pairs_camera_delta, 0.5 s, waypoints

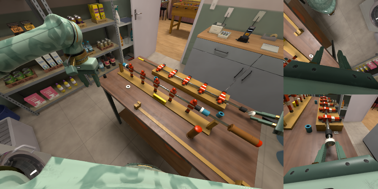R 622 116 520, -55 -25 79, 65 -73 22, 30. L -232 -50 444, 0 64 77, -100 -3 3, 45. Base. Head 7 50. Camera 522, 0 -64 -77

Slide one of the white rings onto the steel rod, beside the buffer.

R: position x=-12 y=-7 z=+6 grip=+15 | L: position x=+1 y=+1 z=+0 rotation rx=+0.6 ry=+0.2 rz=+0.3 | base forward=+0 left=+0 turn_left=+0.1 | head pan=+0.1 tilt=+0.0
